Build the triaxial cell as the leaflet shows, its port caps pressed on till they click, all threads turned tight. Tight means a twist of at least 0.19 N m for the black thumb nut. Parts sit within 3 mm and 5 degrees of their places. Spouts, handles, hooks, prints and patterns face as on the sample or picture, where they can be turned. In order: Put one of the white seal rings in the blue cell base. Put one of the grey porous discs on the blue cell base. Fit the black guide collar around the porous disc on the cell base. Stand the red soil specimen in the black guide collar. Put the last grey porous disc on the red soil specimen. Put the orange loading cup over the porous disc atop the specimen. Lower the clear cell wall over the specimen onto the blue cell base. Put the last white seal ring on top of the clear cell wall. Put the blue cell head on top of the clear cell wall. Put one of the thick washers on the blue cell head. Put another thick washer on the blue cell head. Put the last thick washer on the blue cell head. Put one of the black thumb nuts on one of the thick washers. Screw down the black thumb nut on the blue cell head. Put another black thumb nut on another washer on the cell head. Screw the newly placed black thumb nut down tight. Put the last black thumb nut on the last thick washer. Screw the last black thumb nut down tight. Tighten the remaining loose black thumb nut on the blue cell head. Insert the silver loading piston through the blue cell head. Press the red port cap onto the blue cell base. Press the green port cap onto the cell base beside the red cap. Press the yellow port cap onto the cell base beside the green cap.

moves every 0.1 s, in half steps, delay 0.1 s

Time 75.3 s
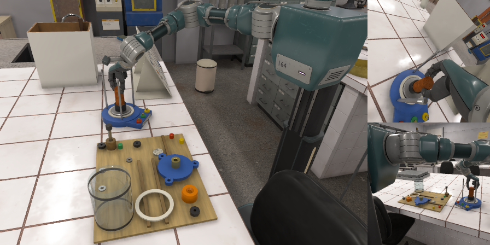C533 R435627500500600499430501572032t515522624i524569625m506570625r490543556l478542551e510555540

R503508498
R502508499
R503506500
R504496499
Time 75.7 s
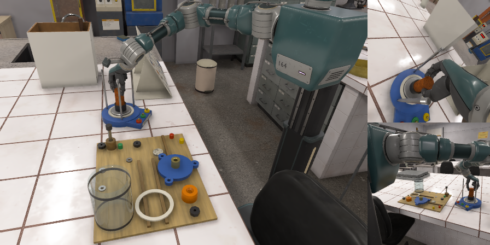C533 R435629500500600499430500572031t515522624i524568625m506569625r490543556l478542551e509556540

hold
R502498499
hold
hold
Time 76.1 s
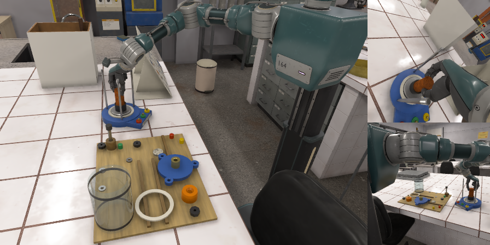C533 R435628500500600499430501572031t515522624i524568625m506569625r490543556l478542551e509556540

hold
Rt501507499i500496499m500497499
Rt500501500i500499500m500499500
Rt500499500i500501500m500501500
Rt500499500i500502500m500502500
Rt500498500i500503500m500502500
Rt500498500i500503500m500503500
Rt500493500i500509500m500507500r500499502l500499501
Rt500495500r500498506l501498505
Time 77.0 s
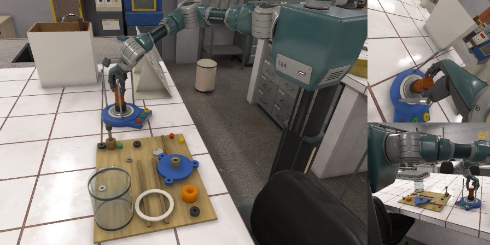C533 R435628500500600499430501572037t515519624i524572626m506572625r490543556l478542551e509556540

Ri500505500r500499504l500499504
Rr500499503l501498504
Rr500498504l500499504
Rl501499504
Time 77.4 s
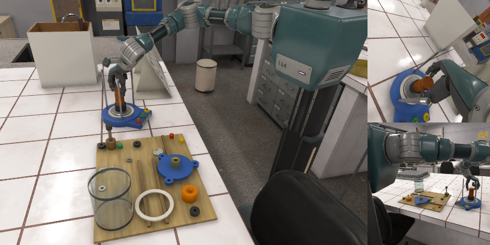C533 R435628500500600499430501572049t515515624i524579626m506578625r490541561l478540555e509556540

hold
Rr500500502
R503492500l500500501
R503478500r500501501
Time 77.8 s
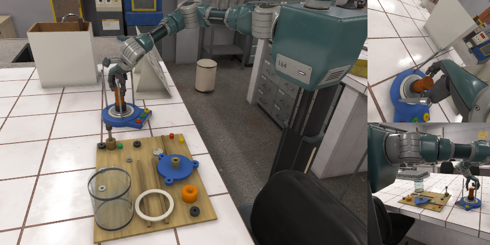C533 R435628500500600499430501572049t515514624i524579626m506579625r490539565l479539559e509556540

R504468499r500501501
R504470499
R504480499
R503490498
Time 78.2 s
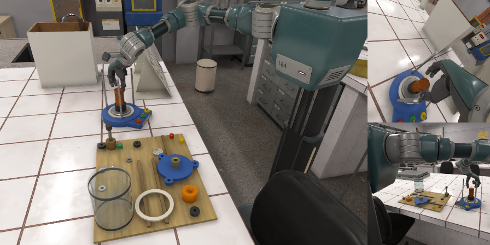C533 R435623500500600499430500572049t515514624i524579626m506579625r490540566l479539560e510555541

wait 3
Ri499501500
Rt500495501i498507501m499490496
Rt500485501i495517501m499477483
Rt500478499i494521499m499469465
